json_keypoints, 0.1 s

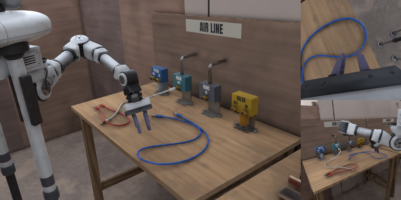R 486 -340 104, -17 -41 -90, -85 52 -8, 31. Camera -365 -1060 680, 73 58 -37, 60 -80 -8
{"arm": {"points": [505.8, -290.7, 211.9, 507.5, -353.2, 106.3, 463.6, -326.5, 102.3]}}

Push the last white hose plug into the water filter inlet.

{"arm": {"points": [542.6, -238.7, 211.9, 530.4, -299.8, 106.2, 492.6, -264.9, 103.0]}}
